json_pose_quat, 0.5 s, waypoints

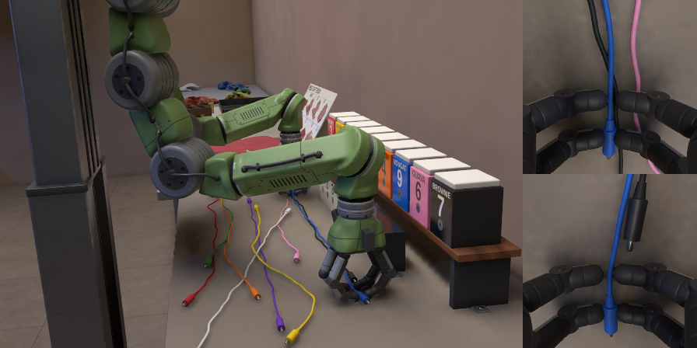R 402 -349 -2, 0 0 -100, 99 15 0, 7, tips 18 -12 130, 18 11 131, -18 12 131, -18 -12 131. L 415 282 2, 0 -1 -100, -98 19 0, 6, tips 18 12 131, 18 -10 131, -18 -11 132, -18 11 132. Base. Camera 137 -1213 447, 12 96 -24, 99 -14 -5
{"right": {"position": [0.402, -0.349, -0.002], "rotation": [0.000, 0.652, 0.758, 0.000], "gripper": 0.007, "thumb": [0.018, -0.012, 0.130], "index": [0.018, 0.011, 0.131], "middle": [-0.018, 0.012, 0.131], "ring": [-0.018, -0.012, 0.131]}, "left": {"position": [0.415, 0.282, 0.002], "rotation": [0.001, 0.637, -0.771, 0.004], "gripper": 0.006, "thumb": [0.018, 0.012, 0.131], "index": [0.018, -0.010, 0.131], "middle": [-0.018, -0.011, 0.132], "ring": [-0.018, 0.011, 0.132]}, "base": [0.000, 0.000, 0.000]}

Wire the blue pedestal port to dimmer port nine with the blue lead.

{"right": {"position": [0.402, -0.349, -0.004], "rotation": [-0.001, 0.652, 0.758, 0.000], "gripper": 0.000, "thumb": [0.018, -0.006, 0.131], "index": [0.018, 0.002, 0.131], "middle": [-0.018, 0.012, 0.130], "ring": [-0.018, -0.013, 0.130]}, "left": {"position": [0.415, 0.282, -0.004], "gripper": 0.000, "thumb": [0.018, 0.006, 0.130], "index": [0.018, -0.001, 0.131], "middle": [-0.018, -0.012, 0.130], "ring": [-0.018, 0.012, 0.130]}}
